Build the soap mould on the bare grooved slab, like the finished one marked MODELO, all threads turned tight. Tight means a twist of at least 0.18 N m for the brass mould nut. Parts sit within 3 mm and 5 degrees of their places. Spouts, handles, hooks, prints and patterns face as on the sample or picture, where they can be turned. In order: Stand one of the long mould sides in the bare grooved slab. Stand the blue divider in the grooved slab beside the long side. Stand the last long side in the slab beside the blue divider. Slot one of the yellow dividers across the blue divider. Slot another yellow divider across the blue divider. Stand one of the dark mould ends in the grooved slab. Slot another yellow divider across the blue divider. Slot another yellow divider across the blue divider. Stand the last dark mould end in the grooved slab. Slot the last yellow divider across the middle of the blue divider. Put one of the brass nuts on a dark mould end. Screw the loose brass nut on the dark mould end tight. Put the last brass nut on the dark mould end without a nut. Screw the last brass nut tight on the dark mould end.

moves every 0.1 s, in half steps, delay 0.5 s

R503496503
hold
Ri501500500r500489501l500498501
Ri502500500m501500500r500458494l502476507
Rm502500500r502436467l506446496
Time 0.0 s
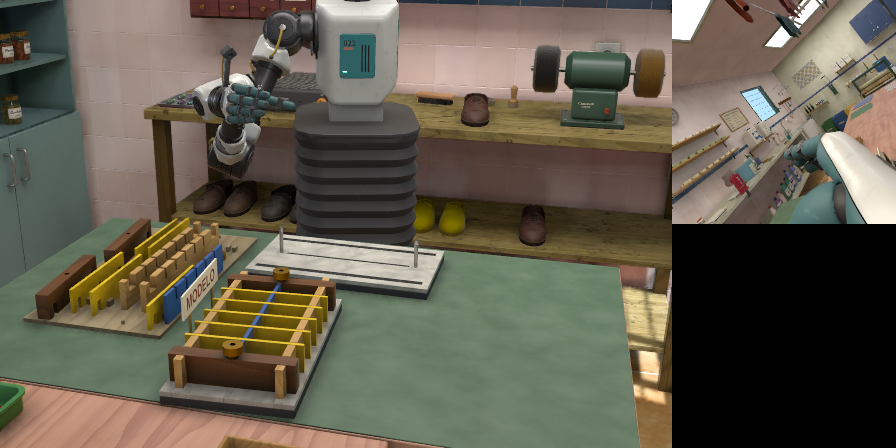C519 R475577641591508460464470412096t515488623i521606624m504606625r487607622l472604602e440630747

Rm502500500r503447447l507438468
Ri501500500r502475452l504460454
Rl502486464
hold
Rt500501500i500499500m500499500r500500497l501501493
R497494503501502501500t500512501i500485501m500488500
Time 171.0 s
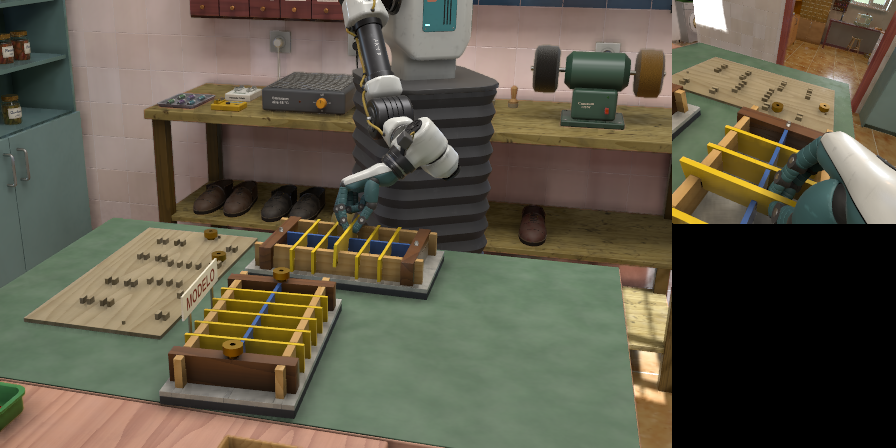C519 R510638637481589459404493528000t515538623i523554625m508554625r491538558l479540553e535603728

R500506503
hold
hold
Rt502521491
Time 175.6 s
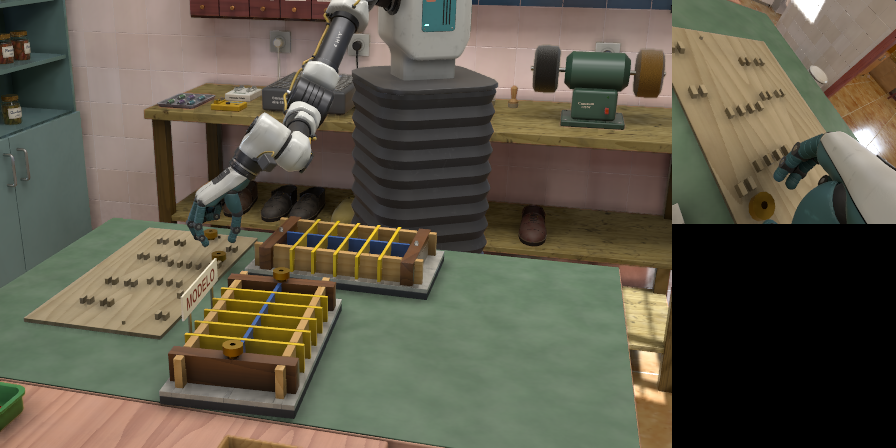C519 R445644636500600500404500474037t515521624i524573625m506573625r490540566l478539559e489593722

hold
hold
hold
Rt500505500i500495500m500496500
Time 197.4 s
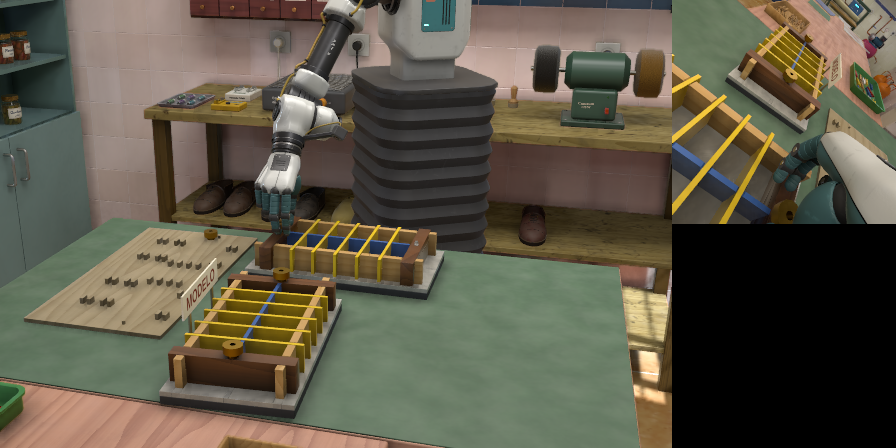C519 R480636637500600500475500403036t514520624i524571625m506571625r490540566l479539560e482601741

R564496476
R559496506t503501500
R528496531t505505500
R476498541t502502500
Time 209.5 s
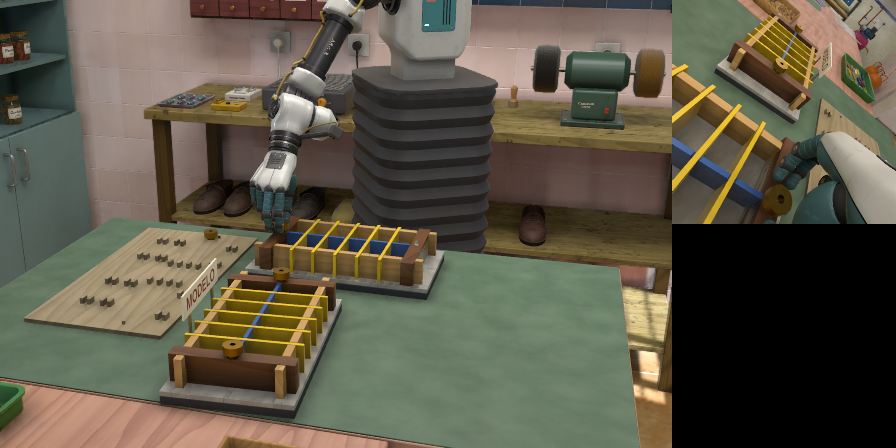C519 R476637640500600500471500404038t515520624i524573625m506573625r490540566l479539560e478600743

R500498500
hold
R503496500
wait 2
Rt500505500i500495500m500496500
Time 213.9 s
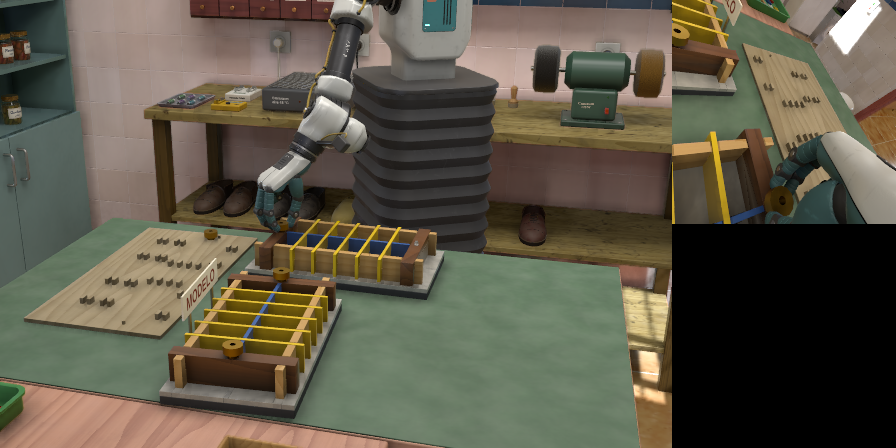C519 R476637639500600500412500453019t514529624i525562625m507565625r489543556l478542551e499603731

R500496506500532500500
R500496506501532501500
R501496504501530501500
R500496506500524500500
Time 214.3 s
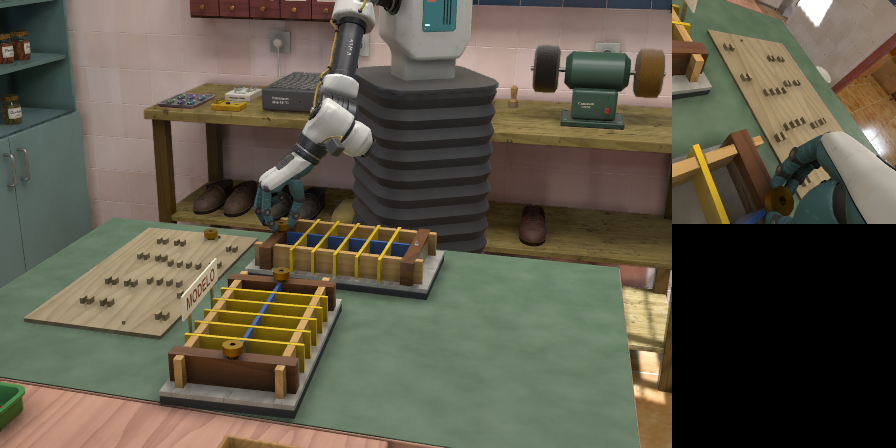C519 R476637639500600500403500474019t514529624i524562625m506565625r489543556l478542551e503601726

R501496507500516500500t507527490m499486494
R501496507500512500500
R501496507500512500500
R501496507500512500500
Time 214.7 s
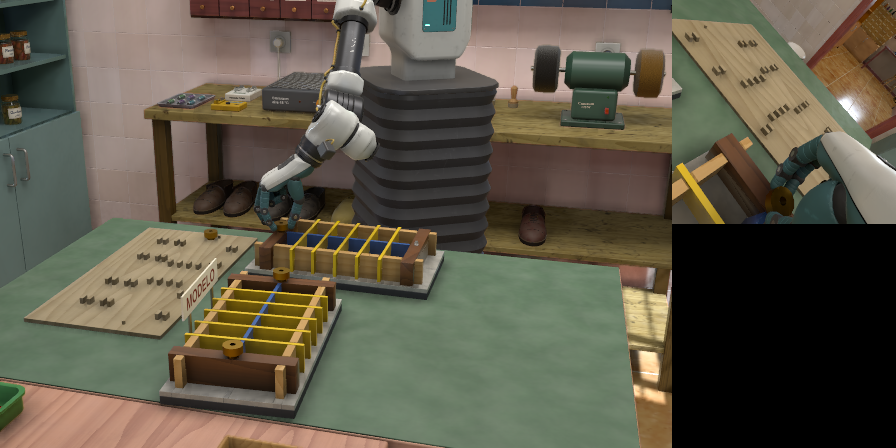C519 R476637639500600500400500496019t514529624i524562625m506565625r489543556l478542551e507598721

R501496507501510499500
R501496507501510499500t508527490m499485494
R501496507500512500500
R501496507500512500500
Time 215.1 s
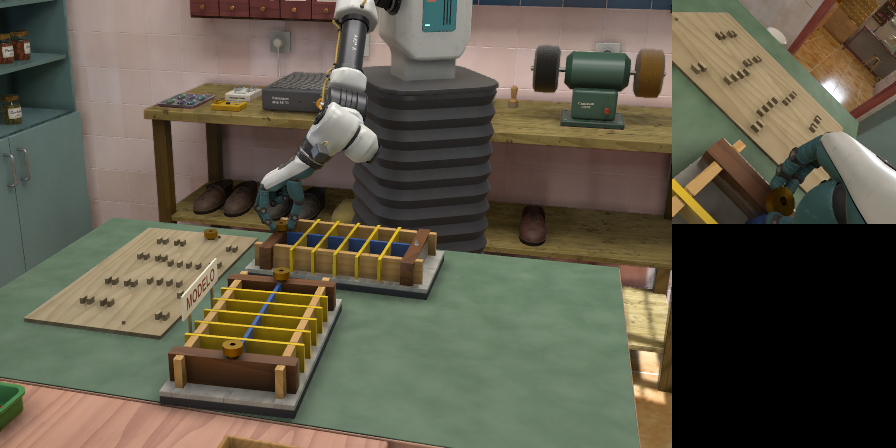C519 R476637639500600500400500509019t513529624i524561625m507565625r489543556l478542551e508596718

R501496507500512500500
R501496507500512500500
R501496507500512500500
R501496507501512499500
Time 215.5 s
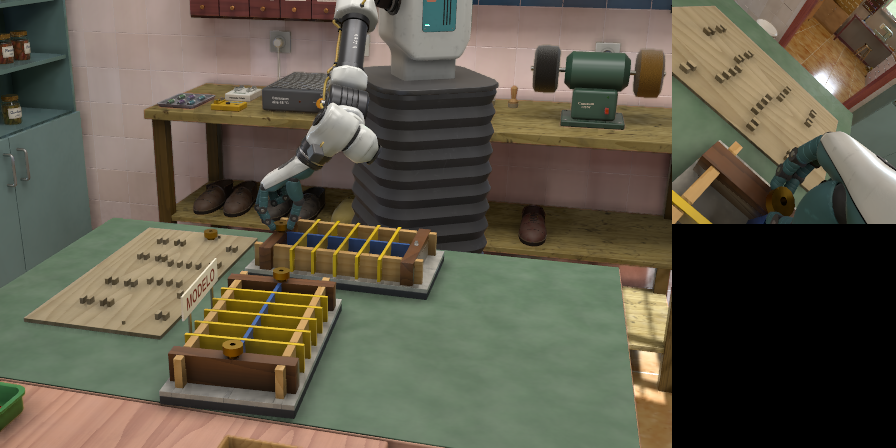C519 R476637639500600500401500516019t513529624i524561625m507565625r489543556l478542551e509595716

R501496507501512499500t509527490i498491497
R501496507500512500500
R503496506500512500500
R503496506500512500500
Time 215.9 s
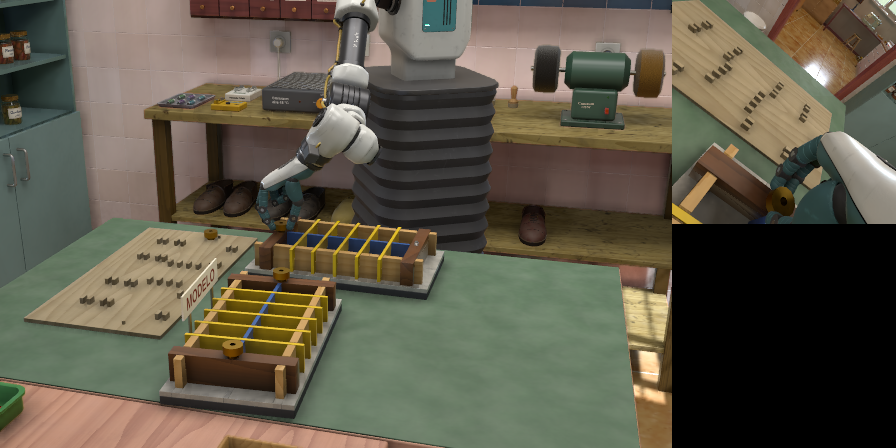C519 R476637639500600500403500524019t514529624i524561624m507565625r489543556l478542551e510593714

R503496506500512500500
R501496504500512500500
R501496504501512499500
R501496504501512499500t510527490m498483493
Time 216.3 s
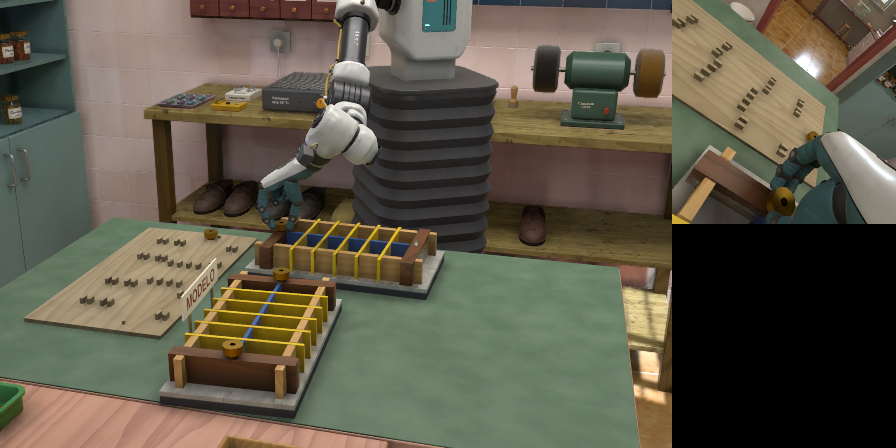C519 R476637639500600500405500531019t514529624i524561624m507566625r489543556l478542551e510591712

R503496503500512500500
R503496503500512500500
R506496506499512499500t500521492i499493498m500481492
R510496504499518499500t493511496i499492498m501487495
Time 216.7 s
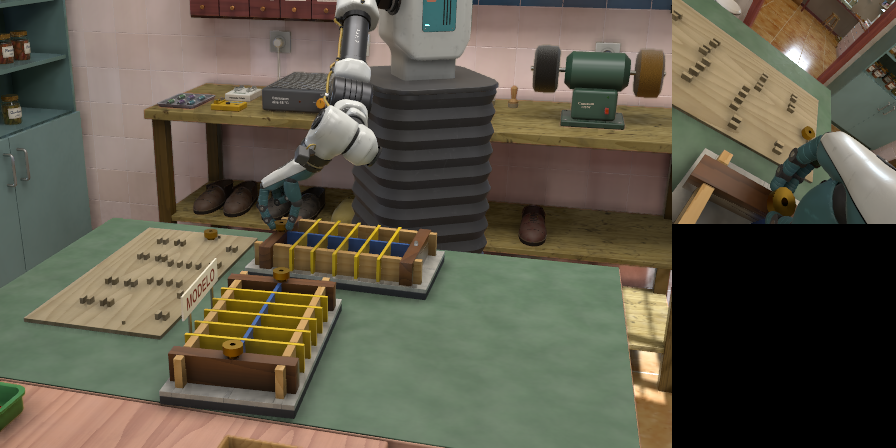C519 R476637639500600500408500538019t514529624i523560624m507566625r489543556l478542551e511589710

R511496503499524499500i499491497m501488495
R513496501500518500500t493510496i499490497m500488496
Rt494511495i499489496m499487495
R510496501m499486495
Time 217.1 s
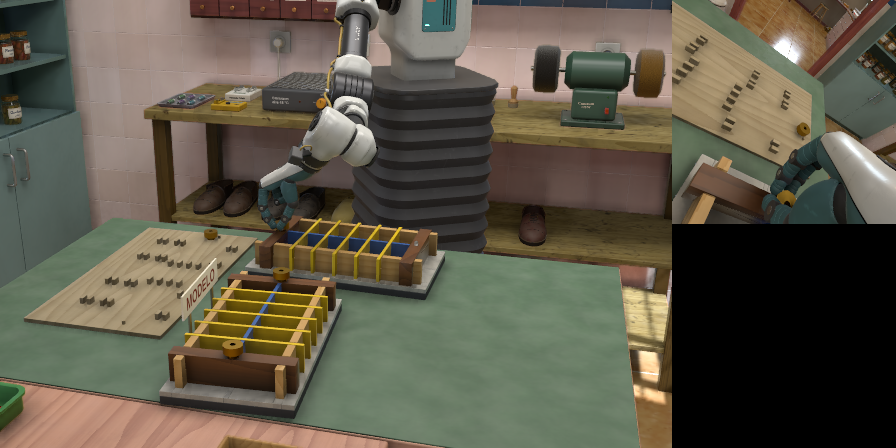C519 R475637640500600501411499546000t525546619i522556623m505563624r489543556l478542551e512586708

Rt495512495i498488496m499486494
R501496504500500500500t495513494
Rm499486494
Rt496513494i498487495
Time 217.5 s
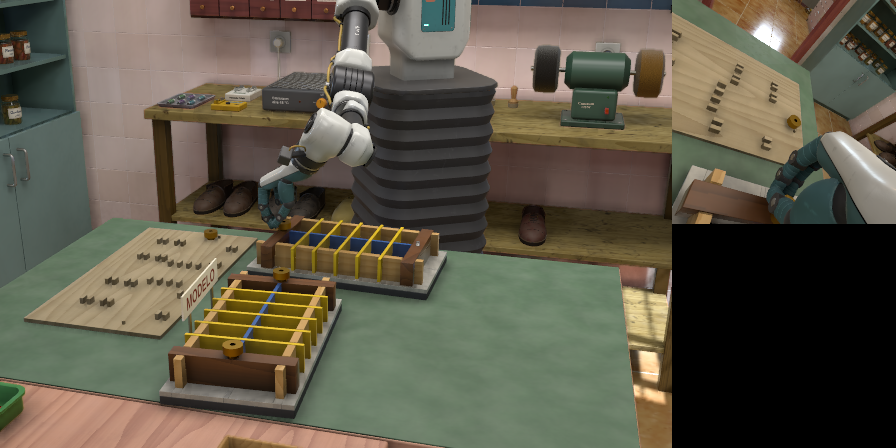C519 R475637640499600500418499557000t524547619i523556624m507560624r489543556l478542551e512582704

Rt497513494m499489495
Ri498486495
Rt497510495i498488495m499491495r500500501
Rt495496501i499498498m500501499l501499503
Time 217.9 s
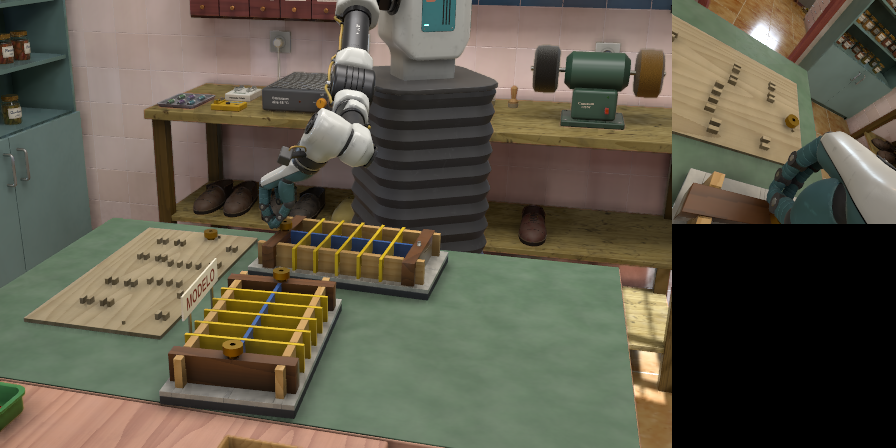C519 R474637640499600501419499558000t523548620i523556625m506558624r489543556l478542551e513581704

Rt494478504i501511500m501514501r500499505l501498507
Rt494471504i501517501m501518502r500498505l501498505
Rt493470504i501515501m501517502r500498504l500499503
Rt492471503m500508500r500499502l500500502
Rt494483501m500502500r500500502
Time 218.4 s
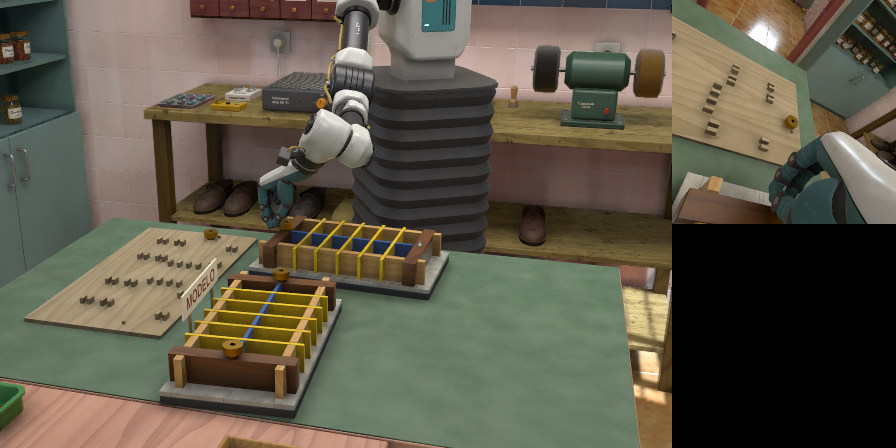C519 R474637640499600501419498558000t521549620i523557625m505554624r490543556l478542551e512581704

Rt499497501i500500499r500500502
Rt501505500r500500502l501500502
Rt502508500i500499500r500500502
Rt501506500r500500502
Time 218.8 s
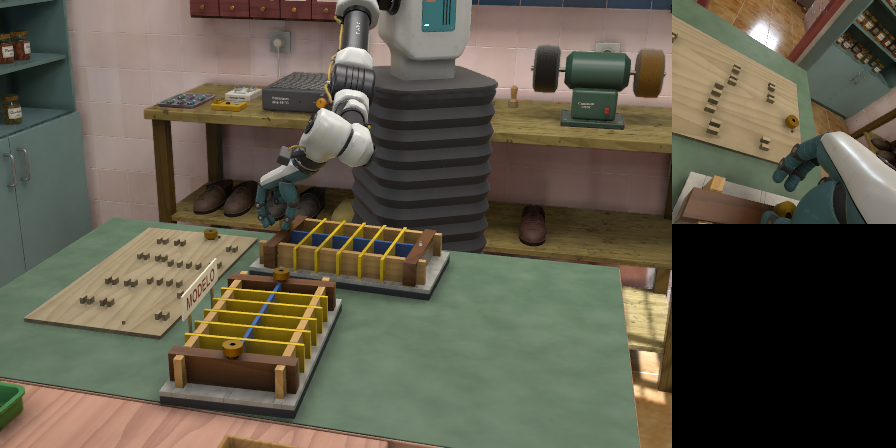C519 R475637640499600501419499558035t517522624i524573626m507572626r490541561l478540556e513581704

hold
Rr500499501
hold
Rr500499501l500499500
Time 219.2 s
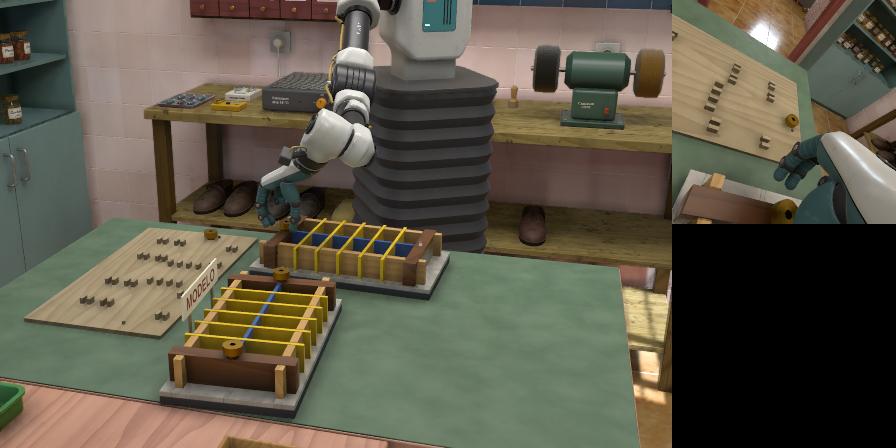C519 R475637640499600501418499558041t514516624i524573625m506573625r490541564l478540559e513581704

R501494504499500499500
hold
R500496506499500499500
R501496504
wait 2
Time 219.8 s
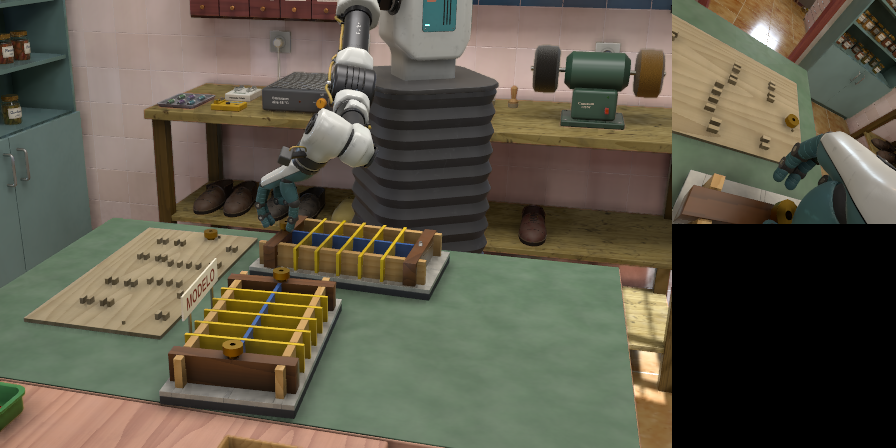C519 R475637640499600501418499558037t515521625i524573626m506573625r490540566l479539559e513581704

R504496501500494500500
R508496500500486500500
R508496503500476500500
R507496504500468500500
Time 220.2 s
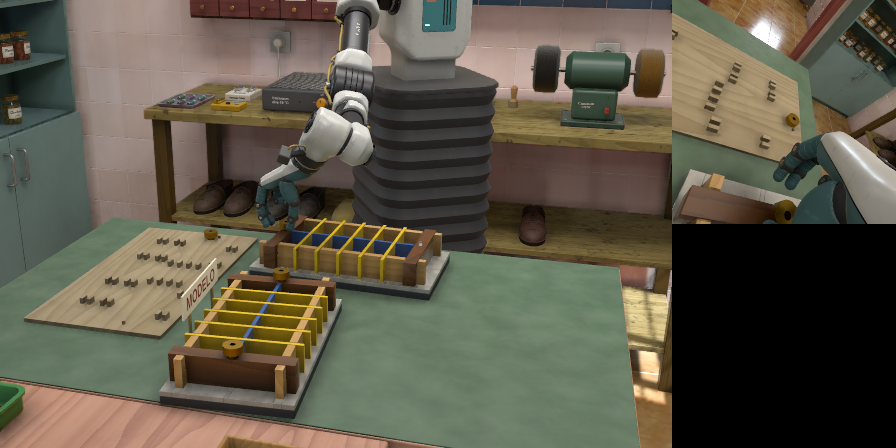C519 R475637640500600500418500558037t515521625i524573626m506573625r490540566l478539560e512582705

R504496504500464500500
R503496503500462500500
R503498503500462500500
R503498506500462500500
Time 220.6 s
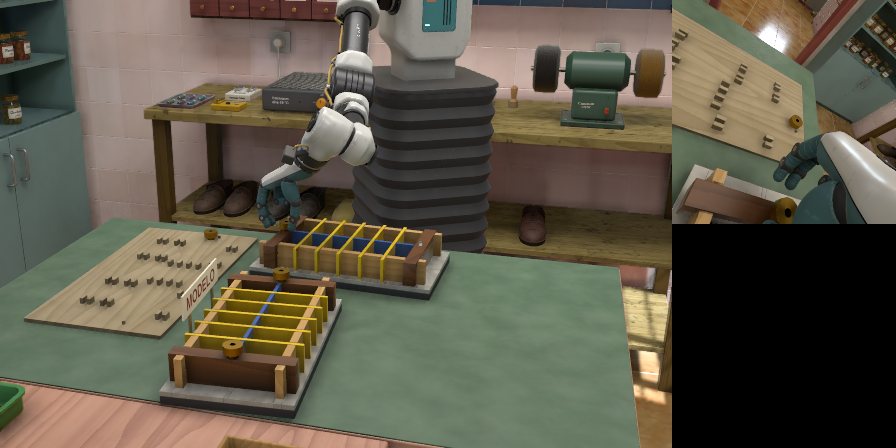C519 R476637640500600500415500552037t515521625i524573626m506573625r490540566l478539560e512584706

R503496506500462500500
R503496506500460500500
R503496503499460501500
R503496503499462501500
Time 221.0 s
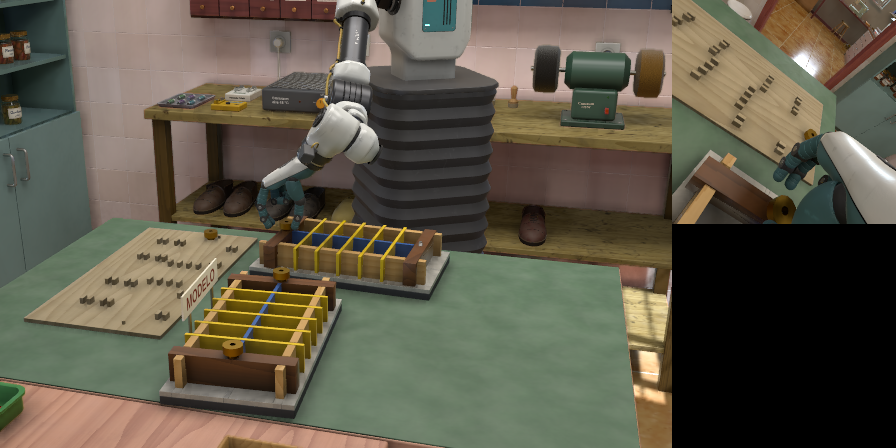C519 R476637640500600501404500528037t515520625i524573626m506573625r490540566l478539560e511591712

R503496503500462500500
R501496504500462500500t500501499
R501498504499462499500
R504496504499462499500
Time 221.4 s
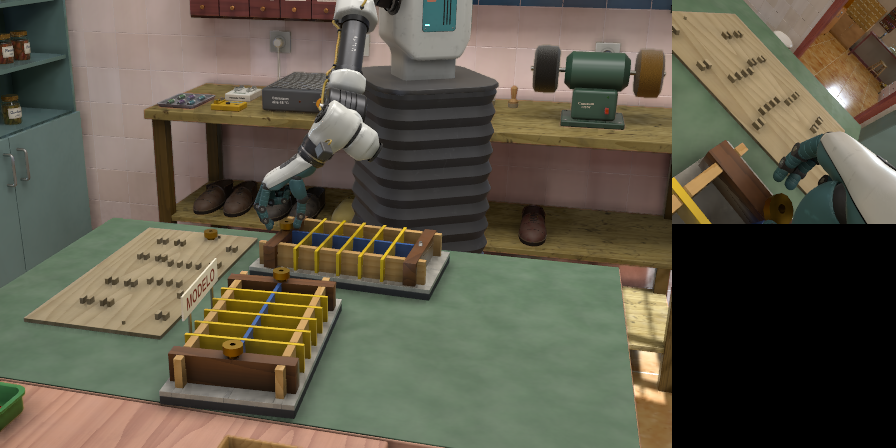C519 R477637641500600501400500500037t515520625i524573626m506573625r490540566l478539560e508598720

R504496504500462500500
R503496503500460500500
R503496503500460500500
R503496503500462500500t500500501
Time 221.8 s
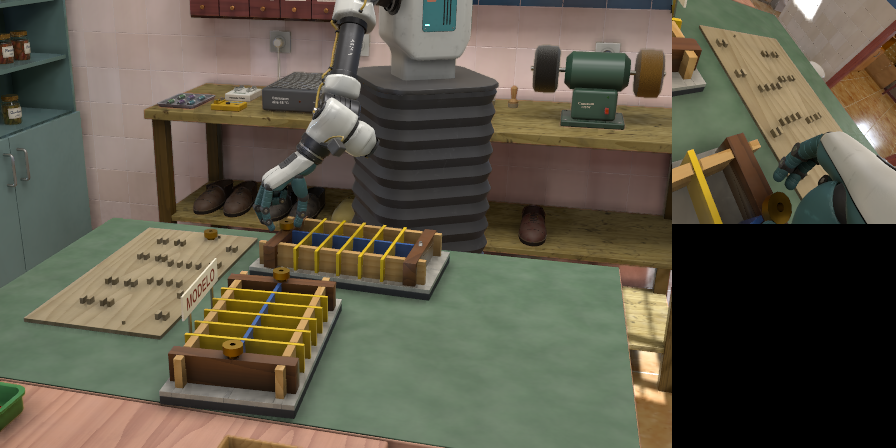C519 R477637641500600501404500472038t515520624i524573626m506573625r490540566l478539560e504602726

R504496504499462499500
R504496504499462499500
R504496504500462500500
R503496503500462500500
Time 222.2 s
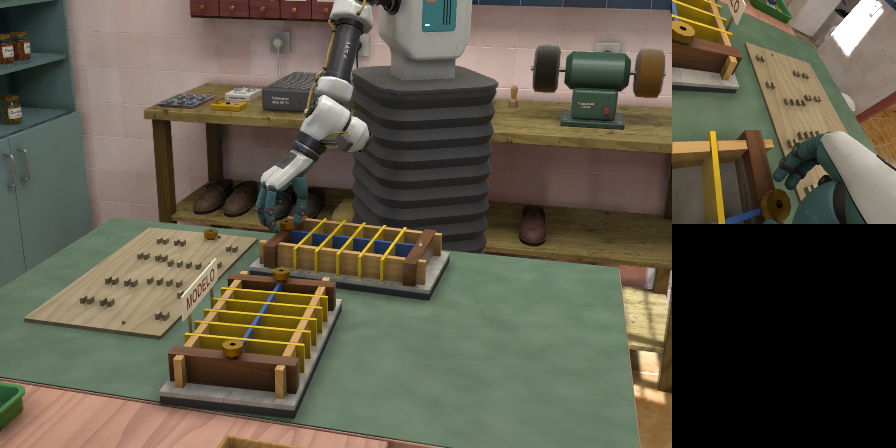C519 R477637641500600501416500446037t515521624i524573626m506573625r490540566l478539560e499604733

R503496503500462500500
R504498501499460499500
R504496501499462499500
R503496503500466500500
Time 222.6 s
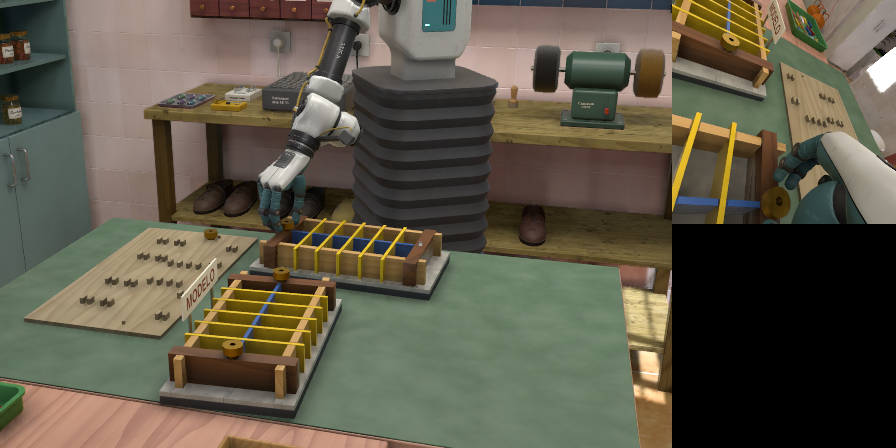C519 R478637641500600501434500425037t515521625i524573626m506573625r490540566l478539560e492605738

R503496503500474500500
R503496503500480500500
hold
R501498501
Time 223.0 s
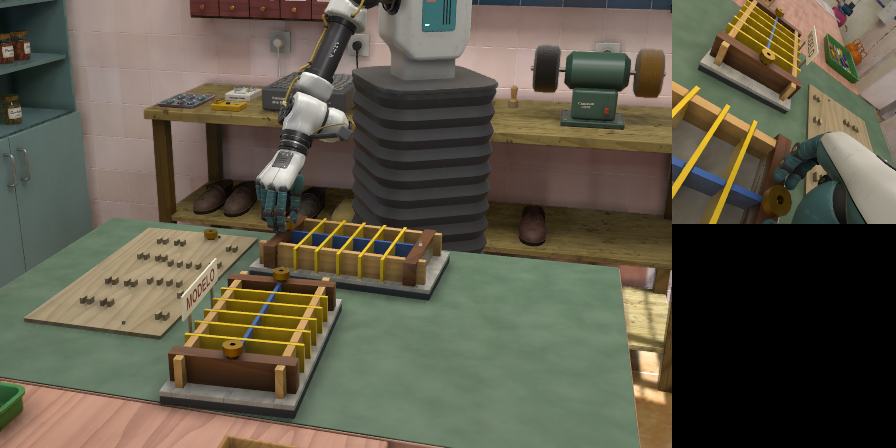C519 R478637641500600501457500409037t515521625i524573626m506573625r490540566l478539560e484604742

hold
hold
hold
hold
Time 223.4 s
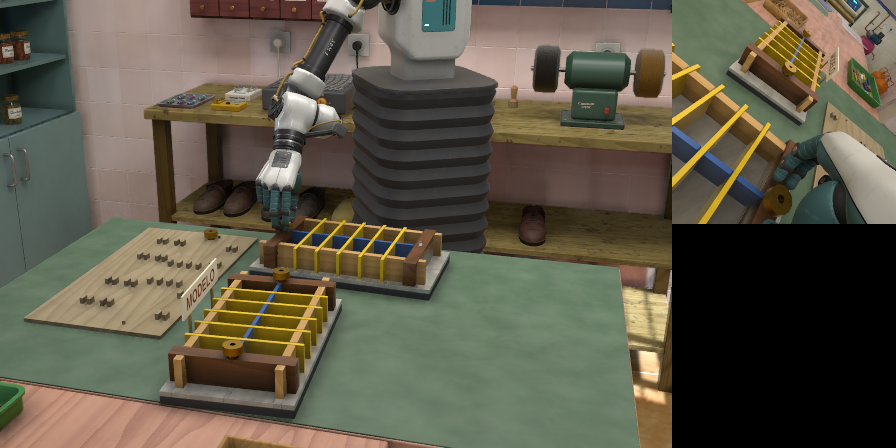C519 R478636642499600501474501403037t515521625i524573626m506573625r490540566l478539560e479601744

hold
R501498499
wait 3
Rt500506500i500494500m500495500
hold
Rt500506500i500494500m500495500
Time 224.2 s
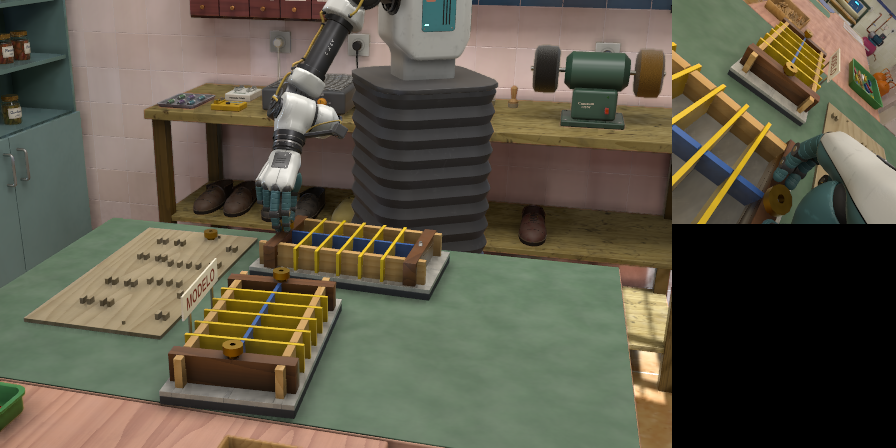C519 R478637642500600501474501403037t515521625i524573626m506573625r490540566l478539560e478601744

Rt500505500i500494500m500495500
Rt500505500i500494500m500495500
Rt500500499i500499500m500495500
Rt500507498i499496499m500497499
Rt502520494i498490497m499492496r500501498l501501498
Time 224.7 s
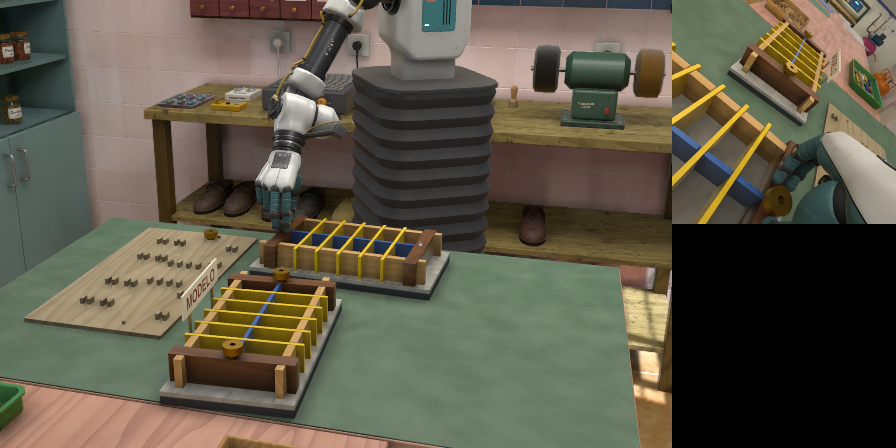C519 R478637641500600501474501403029t515525625i524568626m506569625r490540566l478539560e478601744

Rt503531488i497485494m499487493r500500497
Rt502525491i498488495m499490495l501501497
Rt502525492i498487496m500489496r500500497
Rt502524492r500500497l500500498
Rl500500498
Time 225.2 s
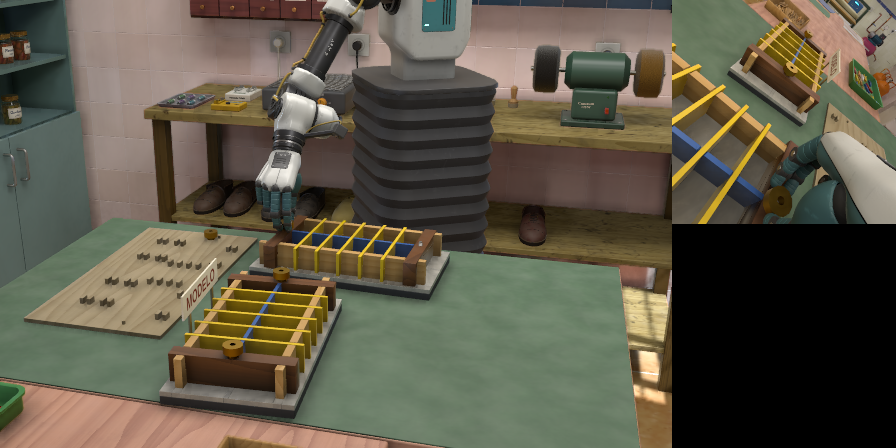C519 R478637641500600501474501403022t515527624i524564626m506565626r490540566l478539560e478601744

Rr500500497l500500498
hold
R501496501499504501500r500501497l500501498
R501496501499516501500
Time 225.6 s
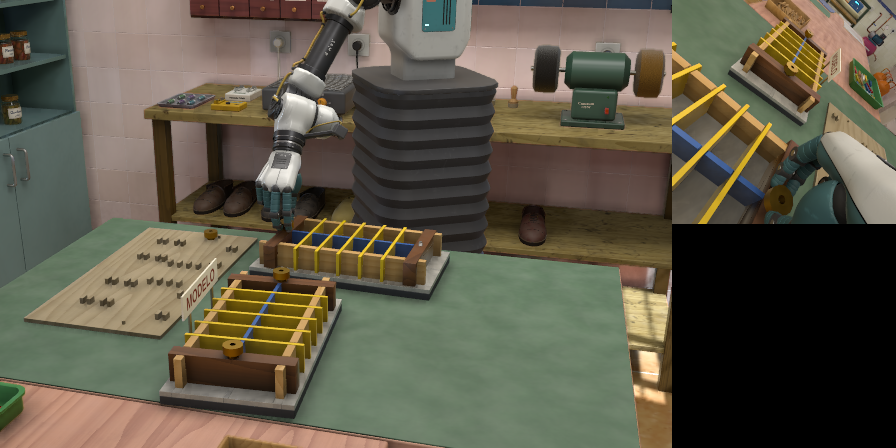C519 R478637642500600501474501403020t515529624i524564625m505564625r490540562l479540556e478601744

R501496501500526500500
R501496501500532500500r500501498l500501498
R501496501500532500500t504527490i497485495m500488495
R501496501500532500500t507530488i497484494m500486494
R499496501500532500500t509533486i496483493m500484492r500501499
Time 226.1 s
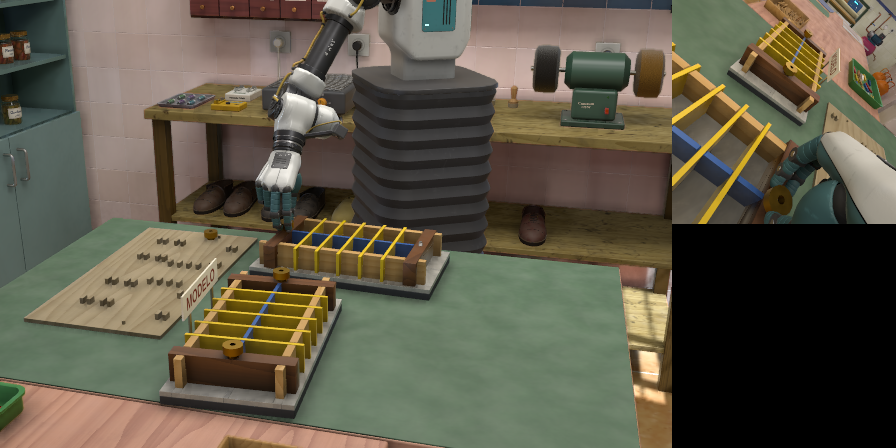C519 R478637642500600500473500404020t515529624i524563626m506564625r490540559l479540554e479601744

R499496501500532500500
R500496503501532501500t512533486m499484493r499501499
R503496503500532500500m498486494
R501496501500532500500
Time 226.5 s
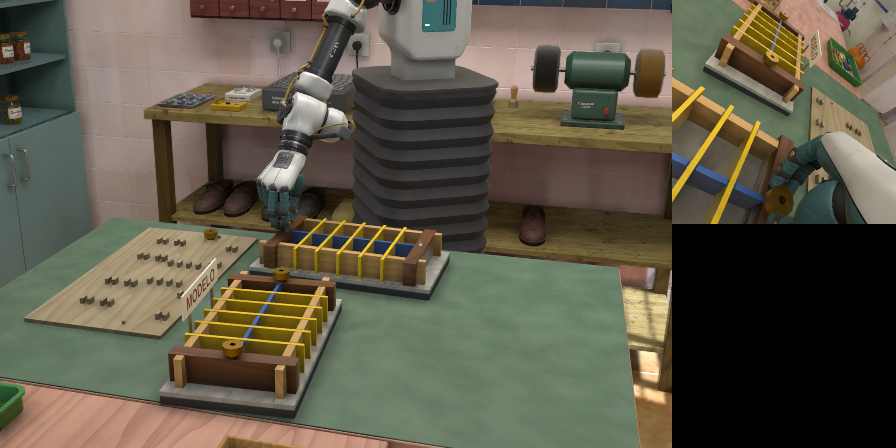C519 R479637641500600500454500411019t511530624i525563626m506565625r490542557l478541552e485604743

R503496500501532501500
R503496500501528501500t515533486i497482493r500501500
R503496500500520500500
R503496503500514500500t518533486
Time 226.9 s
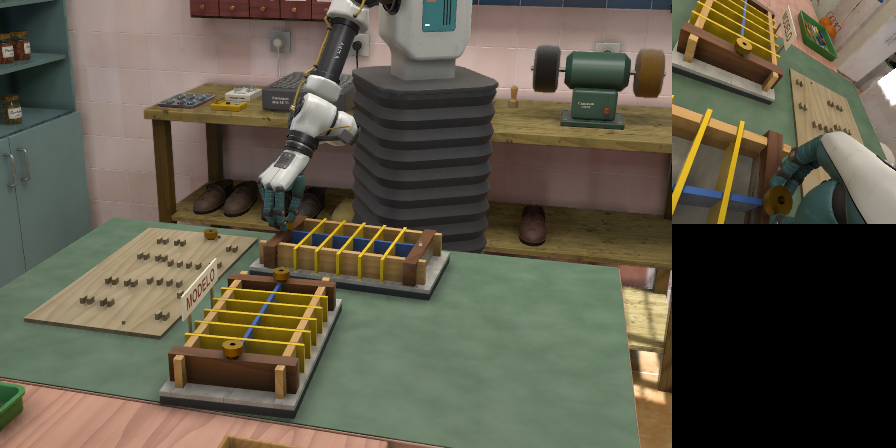C519 R478637641500600500435500424018t510530624i524563625m507563624r490542556l478542551e491605739

R503496500500512500500
R504496499500510500500t518532486i494481493
R504496499500510500500
R504496499500514500500t519532485i494480492m500490495
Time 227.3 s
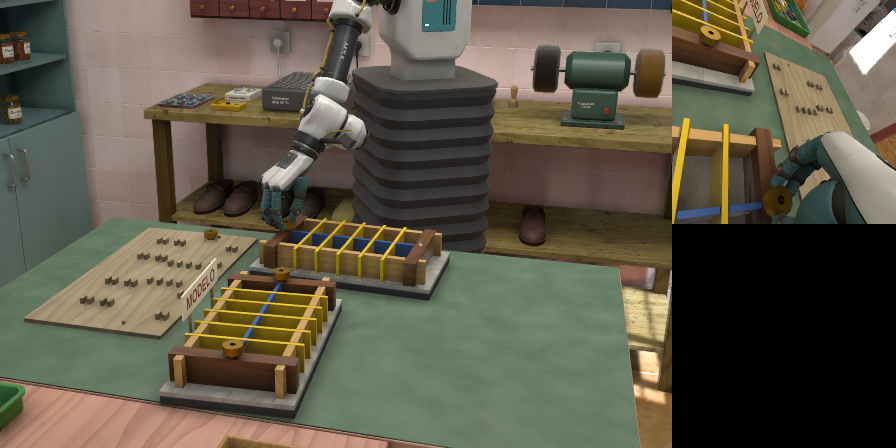C519 R478637642500600501420500440017t507531623i525562625m505563624r489543556l478542551e497605736

R504496499500524500500
R504496499500526500500t520533485i496478491
R507494496499520499500
R507494493499514499500t516531486m501497500
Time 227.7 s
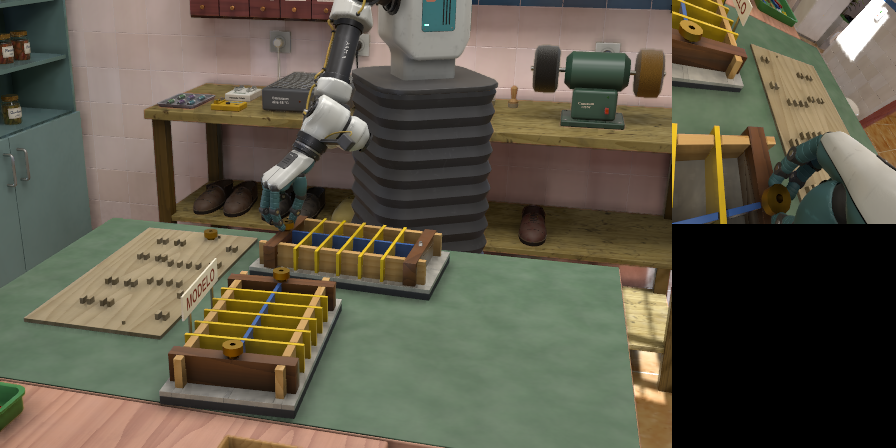C519 R478637642500600501415500447015t508532623i526563625m505561624r490543556l478542551e499605734

R506494492499510499500t515529486i496474489m501503503
R504494493500510500500t515527488i495474490m500499500
R506494494500510500500
R504494496499514499500
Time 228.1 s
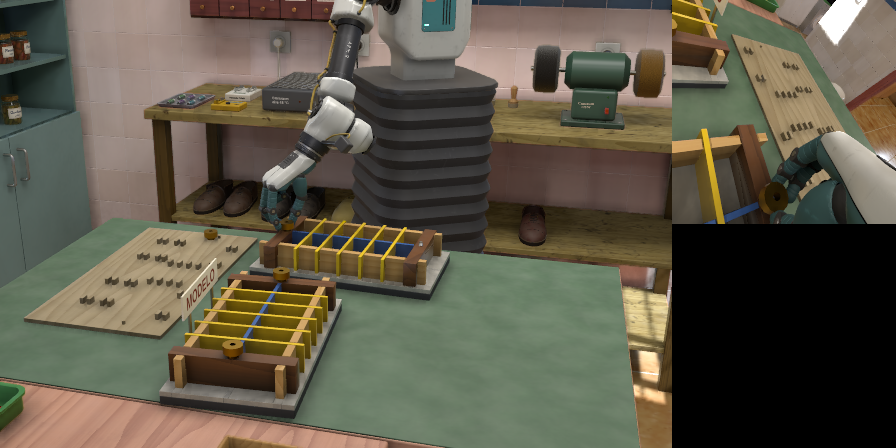C519 R478637643499600501409500459012t512533623i523565626m505556621r490543556l478542551e501605732

R506494494496522499500t513527487i500476491m500495498
R506494492497528500500t500521490i502488496
R503498494500530500500
R501496496500530500500t491490505i502503502m501507506r500497507l501498506
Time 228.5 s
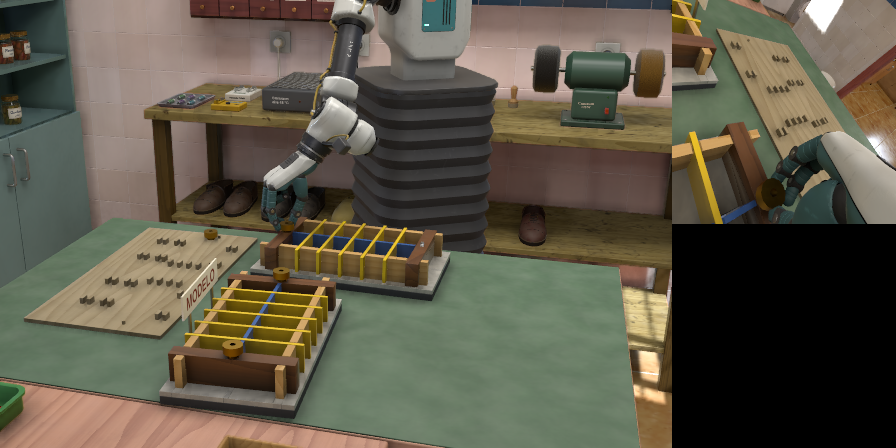C519 R478637642500600501405500468010t514535623i524566626m506554622r490543556l478542551e503604729

R500496497500530500500t493492505i501499501m501506507r500497510l501497509
R501496499500532500500t494493505i500497501
R501498501500532500500t497499502i500496500m500498502
R503498503500530500500t500503499i500498499m500498499
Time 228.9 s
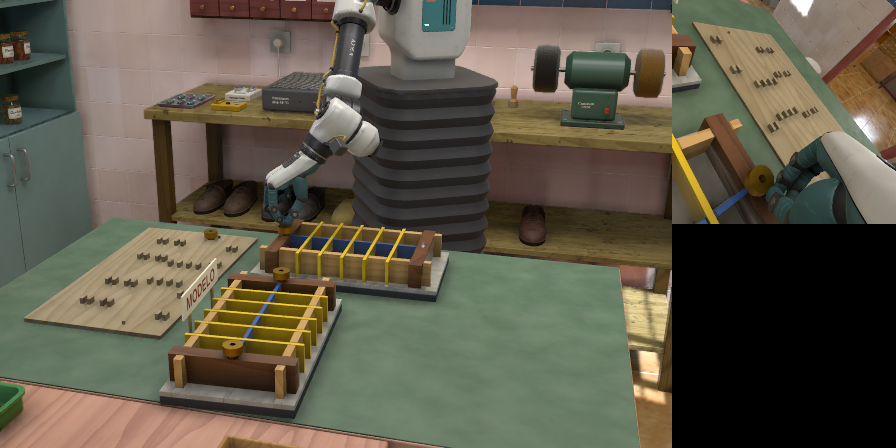C519 R479637642500600500402500482000t524548619i522554623m505548619r490543556l478542551e506602726

R503496503500520500500t502515493i498493496m499493495r500500498l501501498
Rt503526486i497488494m499489492r500500497l501500497
Rt504528485i497487494m499487492l501500497
Rt503524487m499489494r500500498
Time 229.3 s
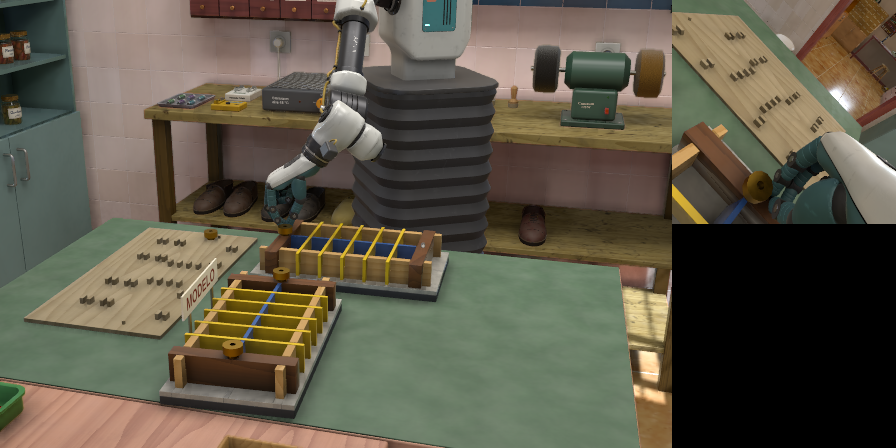C519 R478637641500600500400500505000t516541624i524555625m506553625r490540565l479539559e509598720

Rt501510494i499496498m499499498r501500500
Rt499486502i501511501m500516503r500500502l500500501
Rt499472503i500516501m500521503l500500502
Rt498471503i501517501m500520503
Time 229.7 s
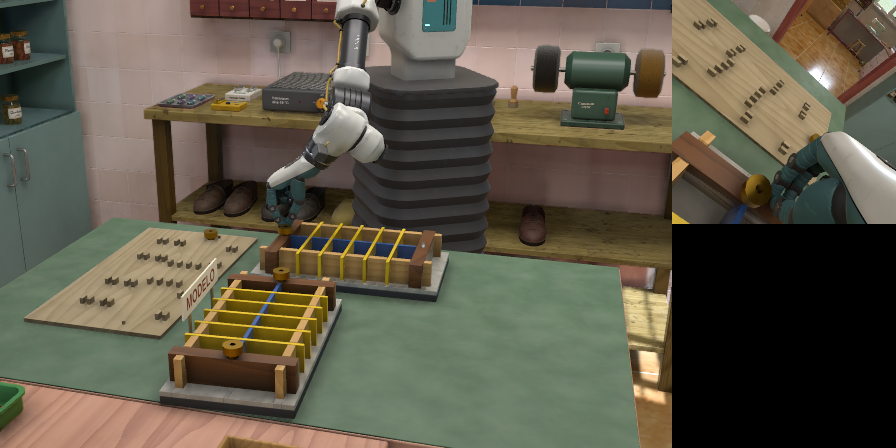C519 R479637641500600500402500520000t516546622i523553624m506551623r490540564l479539558e511596717

Rt499480502i500512501m501514502r500500502
Ri500506500l500500501
Rt500498501
Rm501501500
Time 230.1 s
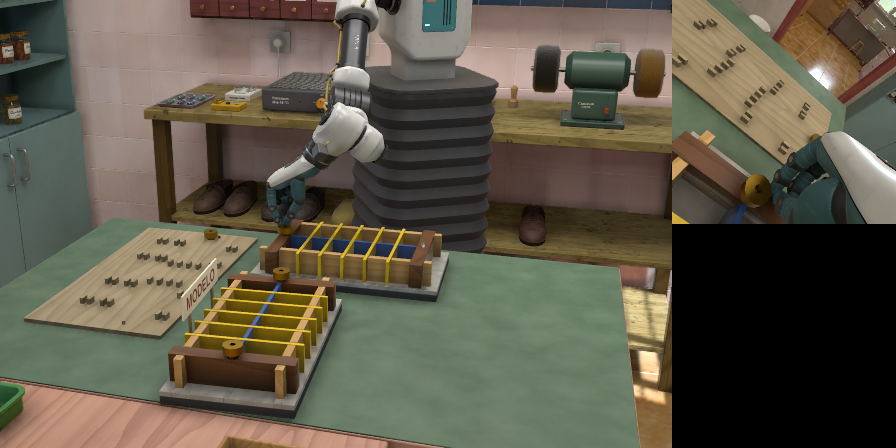C519 R479637641500600500402500519000t516548620i524556625m505551622r490540563l479539557e511596717

Rt501501500
Ri500499500
hold
hold
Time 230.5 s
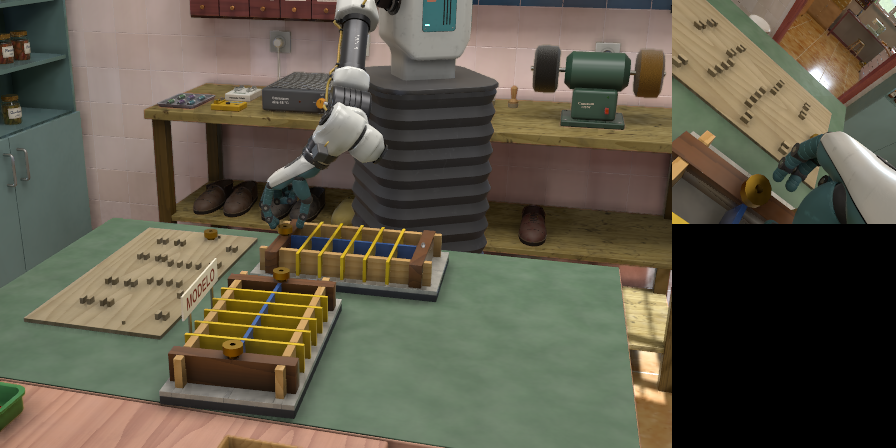C519 R479637641500600500402500519038t514520624i524573626m505572626r490540566l479539559e511596717

R501496501500494500500
R501496501500486500500
R501496499500476500500
R501496499500468500500
R500496497499464501500
R500496497499462501500
R501496496500460500500
